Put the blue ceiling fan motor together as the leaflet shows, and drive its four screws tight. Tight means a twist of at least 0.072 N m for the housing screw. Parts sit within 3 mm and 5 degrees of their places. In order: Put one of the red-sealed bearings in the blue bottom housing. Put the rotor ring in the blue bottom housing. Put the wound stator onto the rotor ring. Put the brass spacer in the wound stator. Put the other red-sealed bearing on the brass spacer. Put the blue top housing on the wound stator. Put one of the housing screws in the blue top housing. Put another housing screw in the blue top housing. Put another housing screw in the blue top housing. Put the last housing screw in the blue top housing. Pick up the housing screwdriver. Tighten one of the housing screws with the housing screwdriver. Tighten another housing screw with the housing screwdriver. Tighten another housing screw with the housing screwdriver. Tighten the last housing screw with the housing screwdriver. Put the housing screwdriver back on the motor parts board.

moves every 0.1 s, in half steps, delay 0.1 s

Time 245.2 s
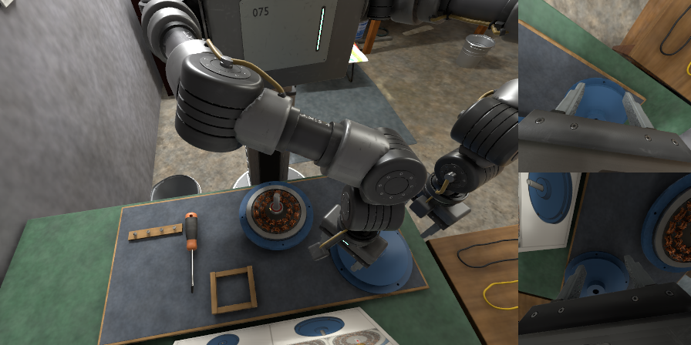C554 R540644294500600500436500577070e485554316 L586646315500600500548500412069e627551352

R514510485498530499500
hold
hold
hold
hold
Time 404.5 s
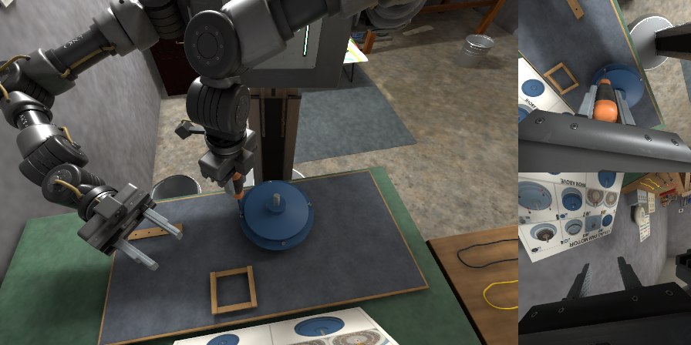C554 R461599283586506449551500586046e363585369 L484616324500600500547500588029e540519335

L502500501500378500500
L502500501500378500500
L502500501500376500500e502514492
L500500500498376499500
L500498500498378499500
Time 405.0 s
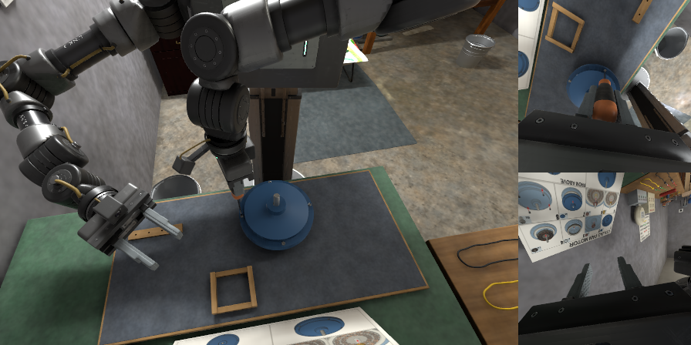C554 R461599283586506449551500586046e363585369 L484616324500600500450500586029e542526331

L499500502500378500500e502516492
L500500500500378500500e501504498
L502500501500376500500
L502498501500376500500e503500499
L501500503500376500500e503502499
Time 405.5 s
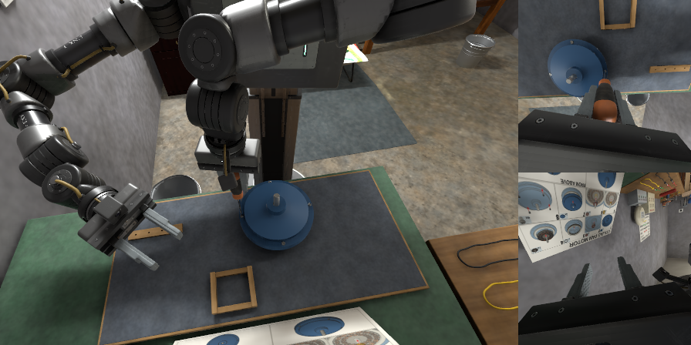C554 R461599283586506449551500586046e363585369 L484616324501600500400501502029e542528330

L501500503500378500500e500492504
L499500502500378500500
L500498500500378500500e502496501
L500500500502376501500
L500498500500378500500e502494501
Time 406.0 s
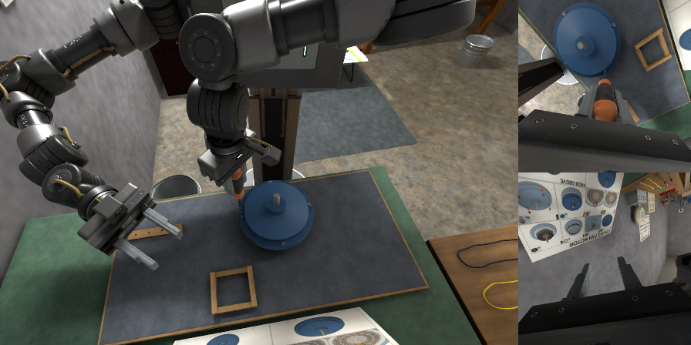C554 R461599283586506449551500586046e363585369 L484616324500600500446500416029e543529330

L500500500500400500500e501494503
L502498501500444500500
hold
hold
L501500498
